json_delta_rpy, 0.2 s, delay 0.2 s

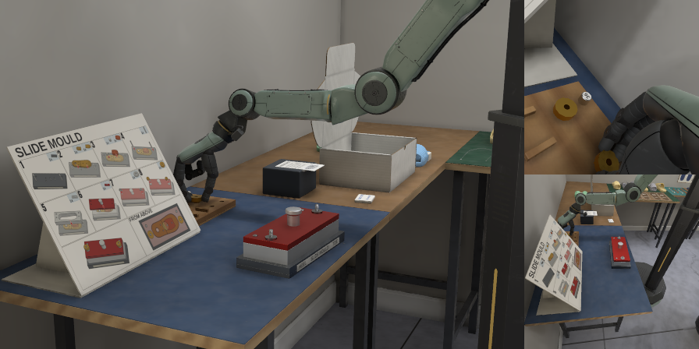R 571 474 38, 1 1 -100, 51 86 2, 22, tips 20 33 149, 31 74 150, 8 74 150, -14 51 68. Base. Camera -1151 1148 545, 87 -43 -24, -45 -89 0

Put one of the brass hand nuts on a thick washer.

{"arm": {"position": {"x": -7.3, "y": -3.2, "z": 16.0}, "grip": 0.06}}
